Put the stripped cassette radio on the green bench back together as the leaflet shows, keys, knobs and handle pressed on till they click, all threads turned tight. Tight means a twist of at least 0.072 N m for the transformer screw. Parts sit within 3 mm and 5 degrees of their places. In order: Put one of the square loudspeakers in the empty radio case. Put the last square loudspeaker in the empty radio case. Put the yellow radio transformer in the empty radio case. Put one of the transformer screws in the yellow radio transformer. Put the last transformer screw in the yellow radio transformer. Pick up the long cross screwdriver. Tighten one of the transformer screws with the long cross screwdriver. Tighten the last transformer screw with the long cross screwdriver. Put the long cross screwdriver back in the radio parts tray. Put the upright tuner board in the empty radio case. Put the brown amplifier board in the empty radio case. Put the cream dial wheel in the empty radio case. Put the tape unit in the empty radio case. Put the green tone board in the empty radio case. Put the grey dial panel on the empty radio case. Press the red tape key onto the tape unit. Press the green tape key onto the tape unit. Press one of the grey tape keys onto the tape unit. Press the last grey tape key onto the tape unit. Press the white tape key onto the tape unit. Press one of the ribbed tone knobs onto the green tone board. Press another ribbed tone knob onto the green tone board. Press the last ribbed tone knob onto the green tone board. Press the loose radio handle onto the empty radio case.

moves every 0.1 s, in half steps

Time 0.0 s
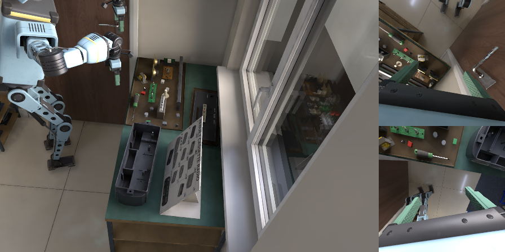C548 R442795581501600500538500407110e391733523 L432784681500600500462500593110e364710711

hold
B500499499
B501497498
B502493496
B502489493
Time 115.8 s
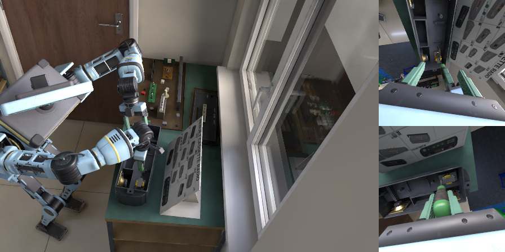C548 R487819466500600501477501403029e422774425 L479799498524588458590464476080e460763597

R494504500500614500500
R495504503500612500500e494484500
R495504503500612500500
R496504504500612500500
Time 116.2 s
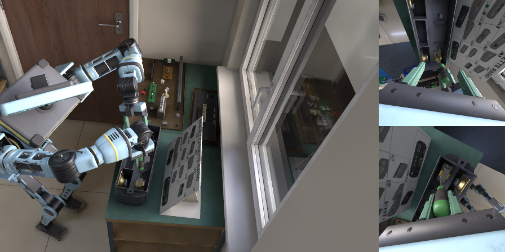C548 R486819467502600501412502453029e421771425 L479799498524588458590464476080e460763597

R497504503500614500500
R499504504500616500500e499488510
R499504504500594500500
R499504501499548501500
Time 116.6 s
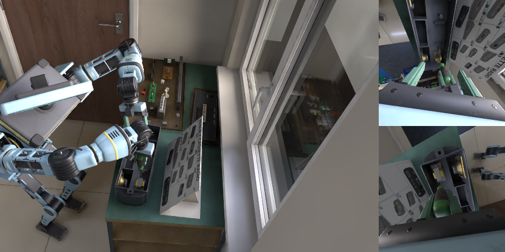C548 R486819468502600500403502524029e421769426 L479799498524588458590464476080e460763597

hold
R500504500500502503500
hold
hold
R497496500
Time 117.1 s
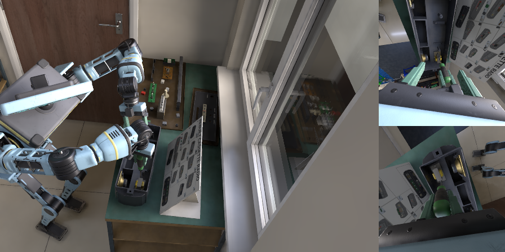C548 R486819468501600500404501527029e421769426 L479799498524588458590464476080e460763597

R497490500499490501500
R499488499500452503500
R500490497500410503500e500502500
R500496494500390503500
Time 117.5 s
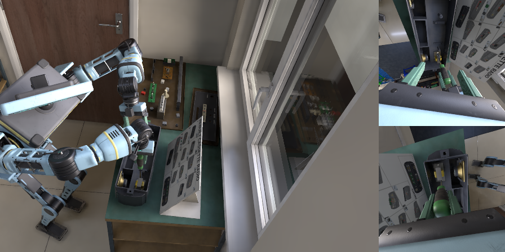C548 R486817468500600500400500492029e421769426 L479799498524588458590464476080e460763597

R503498494500388500500
R504500496500388500500
R503500497500388503500e501506501
R504500498500386503500
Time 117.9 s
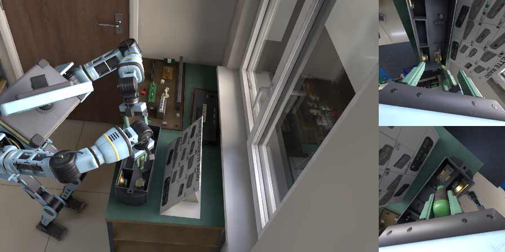C548 R487817466500600501439501420029e422772425 L479799498524588458590464476080e460763597

R506498500500386500500
R506500500500388500500
R506500500499388501500e503506508
R506500503499388501500
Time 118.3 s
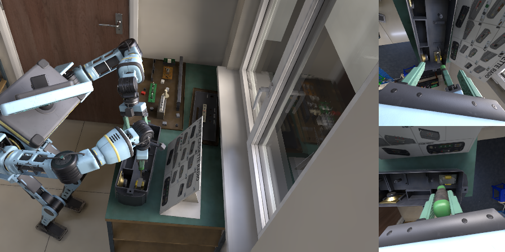C548 R488817466500600501520501402029e423774426 L479799498524588458590464476080e460764597

R504498504499388501500
R503500503500386503500e503506508
R503500503499386501500
R503498505500388500500
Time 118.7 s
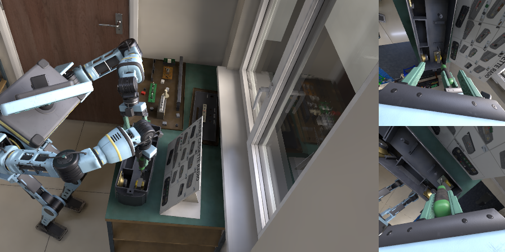C548 R489817467499600501581501441029e423775428 L479799498524588458590464476080e460763597

R502500507499388501500e502506507
R500500506499388501500
R499498504499386501500e500500503
R499500504500386503500
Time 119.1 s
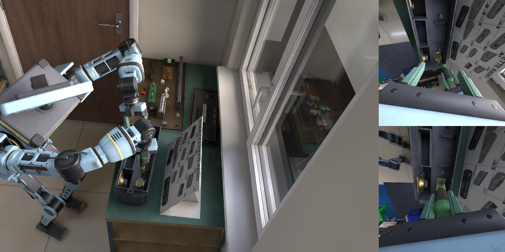C548 R489817468499600500595501532029e424777429 L479799498524588458590464476080e460763597

R497500503500388503500
R496500504500388500500e500500494
R495498503500388500500
R494498500499388501500
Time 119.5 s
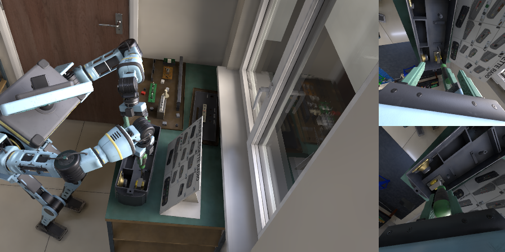C548 R488817469500600499548501588029e424777429 L479799498524588458590464476080e460764597

R494500500500394503500e500502494
R497502500500434503500
R500504500500476500500
hold
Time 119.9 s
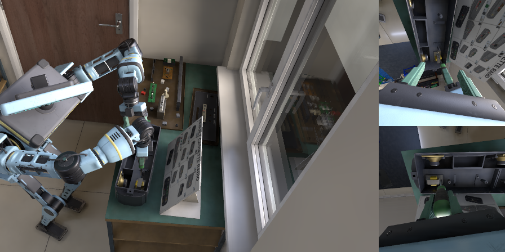C548 R487818469500600499488501599029e424778428 L479799498524588458590464476080e460763597

hold
hold
R500504500
R500508500500504500500
R500510500500524500500
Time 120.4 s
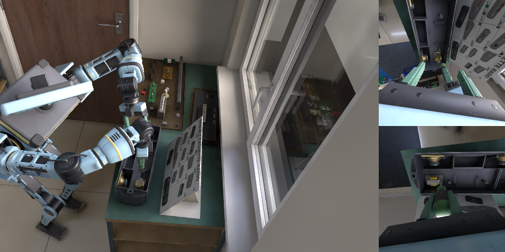C548 R487819469500600499489501599029e424778428 L479799498524588458590464476080e460763597

R501508501500548500500
R504506501501580499500
R506506500501604499500e499496504
R505504497501616499500
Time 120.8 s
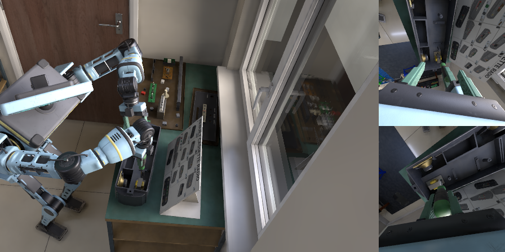C548 R488819469499600499543501590029e424778429 L479799498524588458590464476080e460764597

R504504498501618499500
R504504496501618499500
R504504496501620499500e499494499
R501504496500620497500
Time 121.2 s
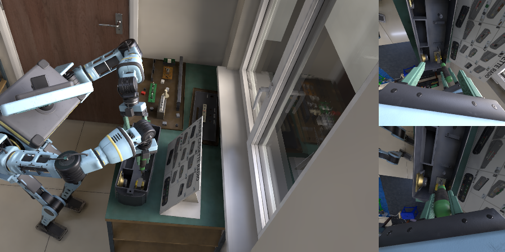C548 R489819468499600500597501523029e424778429 L479799498524588458590464476080e460764597

R501504496500618497500
R500504494501616499500e495494490
R500504494501614499500
R497504495500612497500
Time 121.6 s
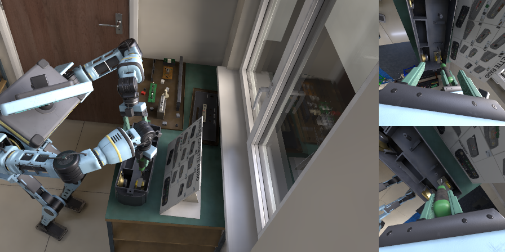C548 R489819467499600501580501440029e423776428 L479799498524588458590464476080e460764597

R496504496500612497500
R496504496500612500500e494490492
R497504497500612500500
R494504500500612500500
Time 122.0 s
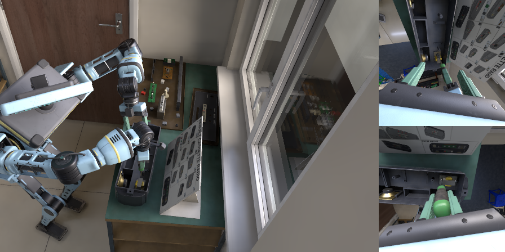C548 R488819466500600502509502400029e423775426 L479799498524588458590464476080e460764597

R494504500499614499500
R494506500500614500500e496490496
R494506500500612500500
R495506503500612500500
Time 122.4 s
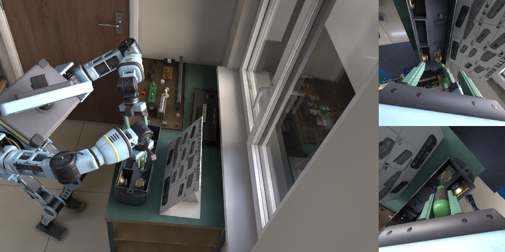C548 R487819467501600501431502428029e422773425 L479799498524588458590464476080e460763597

R496506504500612500500e497490503
R497506503501614501500
R499506504500616500500
R499506504500594500500e496488507
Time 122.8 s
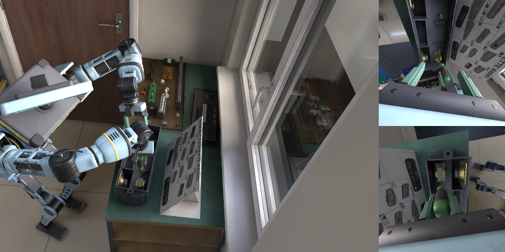C548 R486819467502600501400502494029e421771425 L479799498524588458590464476080e460763597

R499506501500548500500
R499506501500514503500
hold
hold
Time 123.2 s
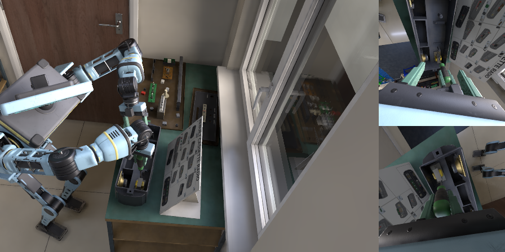C548 R486819468501600500404501527029e421769426 L479799498524588458590464476080e460763597

R497498500
R497492500501490501500
R499488499500452503500
R498492496500410503500
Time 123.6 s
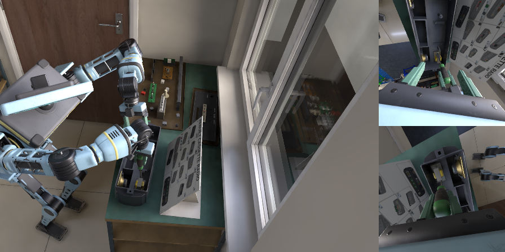C548 R486818468501600500401501512029e421769426 L479799498524588458590464476080e460763597

R501498496499390501500e501508496
R503500494499388501500
R503498497499388501500
R503498497501388501500e504510498
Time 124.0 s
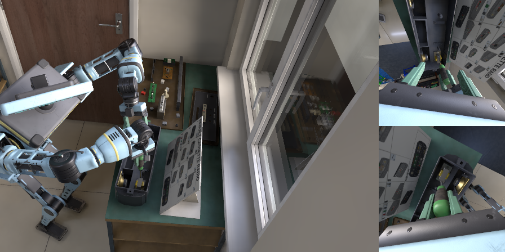C548 R486818467500600500424501435029e422772425 L479799498524588458590464476080e460763597

R505498497501388501500
R505500497499388501500
R504500501499388501500e505510507
R504500501499386501500
